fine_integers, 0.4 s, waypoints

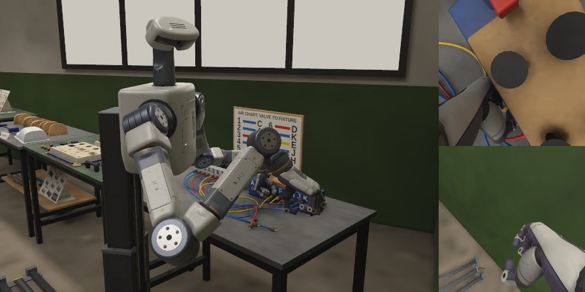R 499 -260 316, 0 0 -100, 100 0 0, 16, tips 17 25 106, 17 69 108, 6 44 74, -10 41 66, -22 40 60. L 372 633 34, 69 -36 -63, 58 -26 78, 0, tips 13 -36 105, 18 -58 108, 6 -46 63, -10 -42 56, -22 -42 51. Base. Camera 479 -1259 728, -19 96 -22, 98 20 0
49864,-25955,31640,22243,22182,4,1589,1684,2535,10643,1735,6873,10805,593,4375,7441,-983,4058,6603,-2175,3953,5957,37152,63332,3363,19557,12402,5548,40,1285,-3637,10457,1839,-5799,10804,635,-4554,6292,-1032,-4193,5623,-2178,-4179,5086,0,0,0

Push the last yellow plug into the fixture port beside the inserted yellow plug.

49967,-25649,31686,22231,22170,-42,1609,1693,2458,10641,1656,6873,10800,593,4376,7452,-986,4065,6551,-2159,3953,5960,37601,64004,3512,20096,13183,4947,4,2168,-5986,8874,2460,-3214,8755,639,-4478,6355,-1054,-4213,5615,-2106,-4100,5125,-13,2,5
